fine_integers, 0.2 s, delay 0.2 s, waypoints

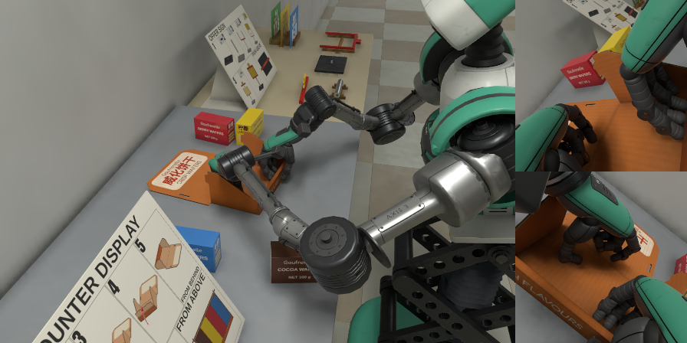R 462 -52 22, -8 6 -100, 100 -4 -8, 18, tips 15 36 124, 21 70 126, 4 69 125, -13 65 122, -27 70 110. L 567 -13 8, 4 -28 -96, -53 81 -25, 30, tips 16 -16 107, 16 -77 108, 6 -44 74, -10 -41 66, -21 -39 60. Base. Camera 271 911 683, 21 -81 -55, -97 -24 -1
46229,-5210,2248,-21961,-21075,299,1799,1542,3641,12372,2131,7009,12583,380,6871,12456,-1287,6508,12178,-2686,7040,10956,56731,-1314,818,8615,-29453,4307,2999,1640,-1555,10697,1594,-7737,10772,612,-4373,7433,-960,-4053,6583,-2103,-3908,5961,0,0,0

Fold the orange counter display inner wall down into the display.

46007,-5167,1731,-21816,-21043,377,196,2041,6641,10972,2194,6367,12598,376,6471,12579,-1266,5714,12056,-2787,6941,10955,56763,-1339,751,8548,-29368,4484,2998,1644,-1426,10605,1570,-7781,10791,573,-4394,7466,-967,-4084,6592,-2116,-3833,5967,-5,-11,-6
